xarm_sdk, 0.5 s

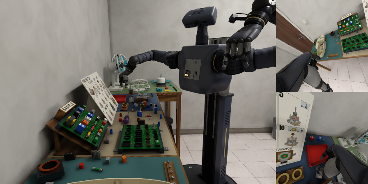R 346 -495 142, 0 0 -100, 32 -95 0, 14, tips 15 27 124, 15 68 125, 7 44 74, -10 40 66, -22 39 60. L 315 406 344, 0 0 -100, -100 0 0, 72, tips 15 12 123, 15 -106 124, 6 -44 75, -10 -40 66, -22 -39 60. Base. Camera 906 815 401, -45 -87 -21, -88 47 -3
right.set_servo_cartesian([345.8, -495.1, 141.7, 180.0, -0.1, 18.6])
right.set_gripper_position(126)
right.move_thumb(15.4, 26.7, 123.8)
right.move_index(15.2, 68.1, 124.9)
right.move_middle(6.7, 43.9, 74.1)
right.move_ring(-9.9, 40.1, 66.1)
right.move_little(-21.5, 39.1, 59.7)
left.set_servo_cartesian([314.9, 405.8, 343.9, -180.0, -0.1, -90.0])
left.set_gripper_position(638)
left.move_thumb(15.1, 12.3, 123.0)
left.move_index(15.5, -105.5, 123.8)
left.move_middle(6.2, -43.9, 74.8)
left.move_ring(-10.2, -40.3, 66.3)
left.move_little(-21.7, -39.0, 60.1)
base.move(0.0, 0.0, 0.0)

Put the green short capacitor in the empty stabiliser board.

right.set_servo_cartesian([397.9, -531.6, 141.0, 179.7, -9.8, 18.6])
right.set_gripper_position(93)
right.move_thumb(15.4, 26.7, 124.8)
right.move_index(15.1, 67.1, 125.1)
right.move_middle(5.7, 43.9, 74.1)
right.move_ring(-9.9, 41.1, 66.1)
right.move_little(-20.5, 39.1, 59.7)
left.set_servo_cartesian([314.7, 406.1, 343.9, -180.0, -0.1, -90.0])
left.set_gripper_position(634)
left.move_thumb(15.0, 12.0, 123.1)
left.move_index(15.7, -105.7, 124.2)
left.move_middle(5.7, -43.0, 75.2)
left.move_ring(-10.2, -40.4, 66.7)
left.move_little(-21.4, -39.0, 60.1)
